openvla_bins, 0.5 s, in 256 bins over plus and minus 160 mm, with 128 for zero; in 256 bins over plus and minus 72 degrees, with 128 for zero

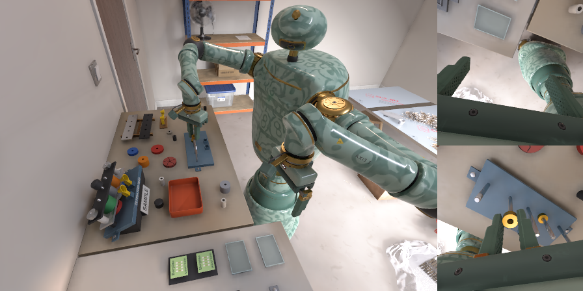R -100 -41 858, -2 77 64, -83 -37 42, 21. L 168 124 549, -2 77 63, -32 -60 73, 110. Base. Camera 1528, 2 -77 -63

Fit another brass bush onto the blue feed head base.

128 135 134 128 128 128 29 128 128 128 128 128 128 255 128 128 128
